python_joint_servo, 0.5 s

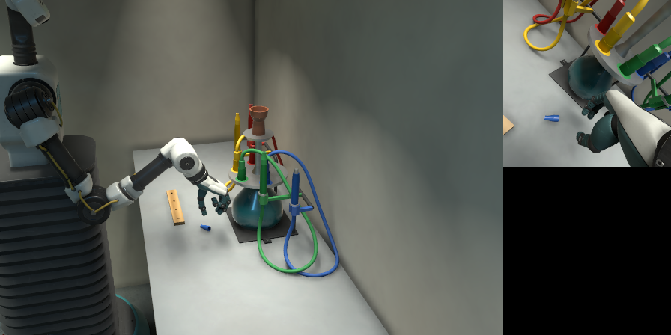R joints 22 6 107 11 -95 -7, 506 -247 102, -10 -3 -99, 98 19 -10, 32, tips 15 23 124, 24 70 125, 6 71 125, -10 40 66, -22 39 60. Torso joints 330. Base. Camera 272 -1584 922, 23 87 -44, 97 -26 1
arm.servo_j([0.376, 0.113, 1.871, 0.199, -1.658, -0.130])
arm.gripper.move(0.032)
arm.move_thumb(0.015, 0.023, 0.124)
arm.move_index(0.024, 0.070, 0.125)
arm.move_middle(0.006, 0.071, 0.125)
arm.move_ring(-0.010, 0.040, 0.066)
arm.move_little(-0.022, 0.039, 0.060)
torso.move(0.330)
base.move(0.000, 0.000, 0.000)

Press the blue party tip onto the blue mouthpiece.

arm.servo_j([0.216, 0.050, 1.941, 0.314, -1.504, -0.598])
arm.move_index(0.024, 0.071, 0.126)
arm.move_little(-0.021, 0.039, 0.060)
